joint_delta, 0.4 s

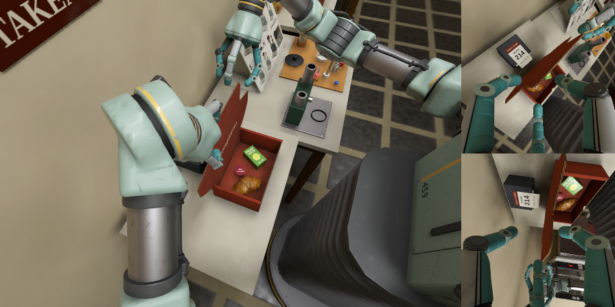R joints 79 31 -39 75 -135 133 17, 581 -157 1107, 3 58 -81, -94 29 18, 76, tips 0 -46 146, 40 23 146, -40 23 146. L joints 89 30 -58 94 -117 106 -64, 541 50 1132, 15 -53 -83, -15 -84 52, 63, tips 0 40 146, 34 -20 147, -34 -20 146. Torso joints 354. Base. Camera 376 258 1503, 23 -45 -86, -90 -44 -2

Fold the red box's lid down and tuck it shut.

R497501501503500499501501t500500500i500500500m500500500 L454489520439499488481501t500500500i500500500m499500500 T502 B500500500
